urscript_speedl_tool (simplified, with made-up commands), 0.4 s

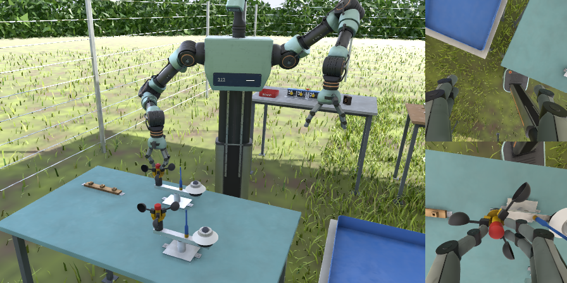R -249 704 1490, 0 100 -1, 97 0 -23, 26, tips 0 -22 145, 12 22 146, -12 21 146. L 467 433 1328, 0 100 0, -100 0 6, 126, tips 0 75 145, 12 -74 147, -12 -74 147. Base. Camera 885, 1 36 93, 100 -2 0

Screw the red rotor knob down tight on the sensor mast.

right: speedl(in_tool([-0.002, 0.000, 0.002, 0.00, 0.00, -0.51]), a=5)
right: rq_move(225)
right: set_thumb([0.000, 0.007, 0.000])
right: set_index([0.000, -0.010, 0.000])
right: set_middle([0.000, -0.010, 0.000])
left: speedl(in_tool([0.000, 0.000, 0.000, 0.00, 0.00, 0.00]), a=5)
left: rq_move(0)
left: set_thumb([0.000, 0.000, 0.000])
left: set_index([0.000, 0.000, 0.000])
left: set_middle([0.000, 0.000, 0.000])
set_base([0.000, 0.000, 0.000])
